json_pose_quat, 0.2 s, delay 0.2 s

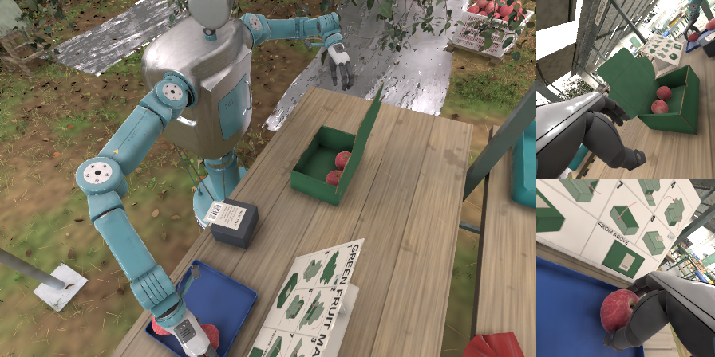R 464 -709 33, 0 1 -100, 88 -48 -1, 61, tips 15 5 125, 21 82 125, 4 79 125. L 494 208 203, 24 -23 -94, -68 65 -33, 59, tips 15 -10 124, 22 -84 125, 4 -84 125. Base. Camera 698 -720 810, -32 54 -78, 89 44 -6
{"right": {"position": [0.464, -0.709, 0.033], "rotation": [0.005, -0.860, -0.511, -0.001], "gripper": 0.061, "thumb": [0.015, 0.005, 0.125], "index": [0.021, 0.082, 0.125], "middle": [0.004, 0.079, 0.125]}, "left": {"position": [0.494, 0.208, 0.203], "rotation": [0.066, -0.389, 0.905, -0.156], "gripper": 0.059, "thumb": [0.015, -0.010, 0.124], "index": [0.022, -0.084, 0.125], "middle": [0.004, -0.084, 0.125]}, "base": [0.000, 0.000, 0.000]}

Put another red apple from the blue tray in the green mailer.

{"right": {"position": [0.465, -0.700, 0.127], "rotation": [0.004, -0.853, -0.522, 0.000], "gripper": 0.046, "thumb": [0.016, 0.018, 0.125], "index": [0.021, 0.073, 0.124], "middle": [0.004, 0.074, 0.124]}, "left": {"gripper": 0.060, "middle": [0.004, -0.085, 0.125]}}
